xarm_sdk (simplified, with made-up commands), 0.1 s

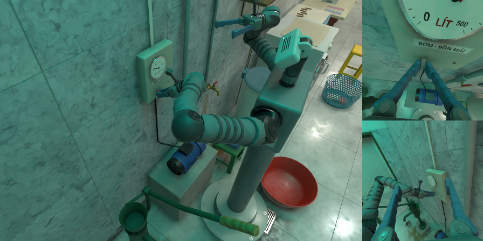R 353 -58 1432, 58 81 -7, 80 -58 -12, 124. L 547 187 1141, 77 -9 -63, -11 -99 0, 13. Camera 20 946 1919, 32 -61 -73, -86 -50 3
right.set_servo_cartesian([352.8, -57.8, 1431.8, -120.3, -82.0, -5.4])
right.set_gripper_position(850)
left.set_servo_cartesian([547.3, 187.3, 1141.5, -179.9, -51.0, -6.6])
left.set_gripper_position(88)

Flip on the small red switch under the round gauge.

right.set_servo_cartesian([352.7, -58.2, 1431.8, -120.3, -82.0, -5.4])
left.set_servo_cartesian([545.1, 186.8, 1154.0, -179.9, -51.1, -6.7])
left.set_gripper_position(3)
